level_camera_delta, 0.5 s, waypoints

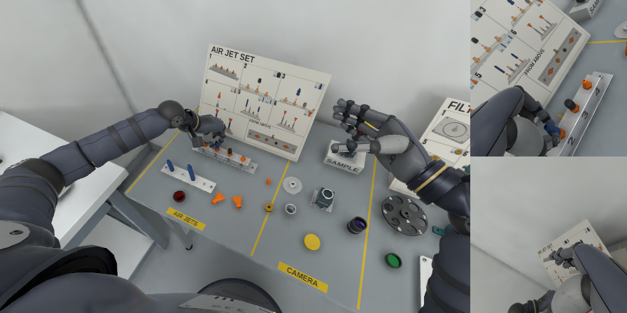R 186 276 268, -94 3 35, 35 6 94, 96, tips 15 -12 123, 21 106 124, 4 106 125, -13 107 122, -28 104 102. L -64 578 472, 4 100 5, -82 6 -56, 2, tips 15 -35 124, 16 -58 126, 7 -45 63, -10 -43 56, -22 -42 51. Base. Head 16 54. Camera 1500, 0 81 59, 100 0 0

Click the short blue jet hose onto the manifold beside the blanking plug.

R500500499 L500498501500500500504t500503499i500498500m500500501r500501500l500501500 B500500500
